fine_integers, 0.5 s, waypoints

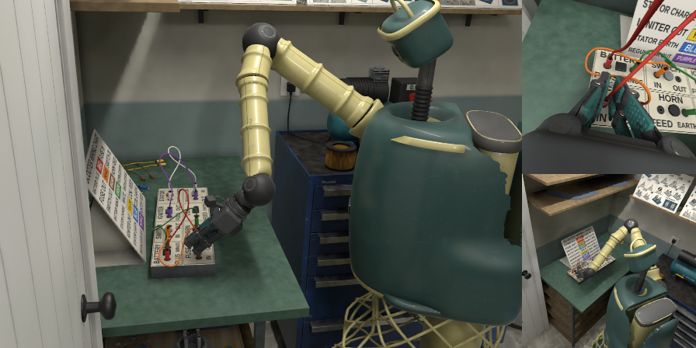R 596 174 85, 69 15 -71, 21 -98 -1, 10. Base. Camera 211 1372 813, 16 -91 -38, -98 -19 4
59601,17444,8497,-28083,-2861,-11666,1039,0,0,0

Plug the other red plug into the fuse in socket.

59384,17329,7414,-28167,-2908,-11598,123,2,1,1
